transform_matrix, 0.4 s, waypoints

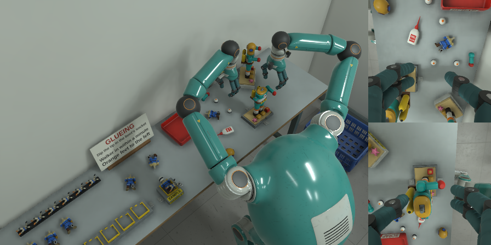R 419 -237 238, -1 -2 -100, -99 -15 1, 61, tips 0 -40 146, 12 38 147, -12 39 147. L 499 -43 231, 0 0 -100, 99 16 0, 44, tips 0 31 146, 12 -30 147, -12 -30 147. Base. Camera -365 697 1475, 52 -31 -80, -54 -84 -3
right matrix: 0.152 -0.988 -0.006 0.419 -0.988 -0.152 -0.017 -0.237 0.016 0.008 -1.000 0.238; gripper: 0.061; thumb: 0.000 -0.040 0.146; index: 0.012 0.038 0.147; middle: -0.012 0.039 0.147
left matrix: -0.160 0.987 0.000 0.499 0.987 0.160 -0.003 -0.043 -0.003 -0.001 -1.000 0.231; gripper: 0.044; thumb: 0.000 0.031 0.146; index: 0.012 -0.030 0.147; middle: -0.012 -0.030 0.147
base: 0.000 0.000 0.000

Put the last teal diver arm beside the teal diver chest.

right thumb: 0.000 -0.039 0.146; index: 0.012 0.039 0.147; middle: -0.012 0.038 0.147
left matrix: -0.160 0.987 -0.001 0.499 0.987 0.160 -0.003 -0.043 -0.003 -0.001 -1.000 0.231
base: 0.000 -0.019 0.000
